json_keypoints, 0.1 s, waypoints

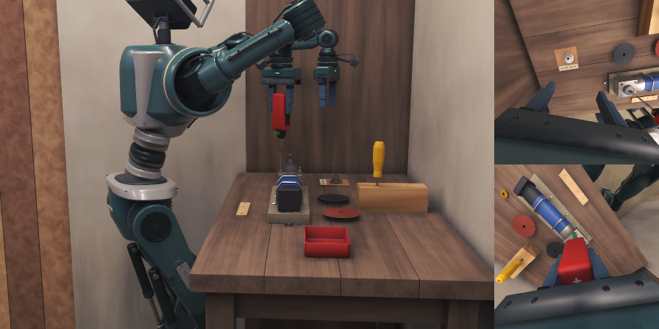R 343 -124 280, 1 1 -100, -51 86 0, 42. L 583 3 279, 0 -1 -100, -78 -62 0, 78. Base. Camera -495 -1704 448, 41 89 -18, 91 -42 0
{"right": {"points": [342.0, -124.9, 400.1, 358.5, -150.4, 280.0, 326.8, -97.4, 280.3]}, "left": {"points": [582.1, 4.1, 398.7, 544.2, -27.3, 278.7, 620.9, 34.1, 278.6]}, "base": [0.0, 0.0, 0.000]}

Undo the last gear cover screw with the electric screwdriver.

{"right": {"points": [342.8, -124.0, 407.0, 356.8, -145.7, 286.9, 330.1, -101.3, 287.0]}, "left": {"points": [581.5, 3.9, 397.9, 543.7, -27.5, 277.9, 620.3, 33.9, 277.9]}, "base": [-0.1, 0.1, 0.000]}
